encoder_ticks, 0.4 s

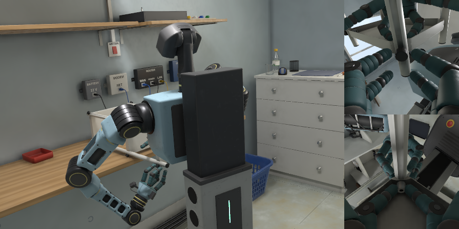R joints 110 23 -128 111 -22 44 -75, 282 35 836, -52 51 -68, 18 -71 -68, 112, tips 19 -92 115, 19 92 115, -19 12 132, -19 -13 132. L joints 39 39 -119 87 35 94 160, 236 57 800, 10 -71 70, -34 63 70, 25, tips 19 20 130, 19 -21 131, -19 -21 131, -19 20 131. Torso joints 592. Base. Camera -944 601 1346, 86 -46 -23, -48 -87 -8
3297,2314,593,3315,1803,2552,1198,112,19,-92,115,19,92,115,-19,12,132,-19,-13,132,2494,2496,689,3043,2444,3121,3867,25,19,20,130,19,-21,131,-19,-21,131,-19,20,131,592,0,0,2048

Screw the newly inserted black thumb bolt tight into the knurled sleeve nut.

3296,2314,593,3314,1803,2553,1198,112,19,-92,115,19,92,116,-19,0,128,-19,-1,128,2488,2495,690,3044,2446,3121,3861,13,19,16,130,19,-16,131,-19,-16,131,-19,16,131,592,0,0,2048
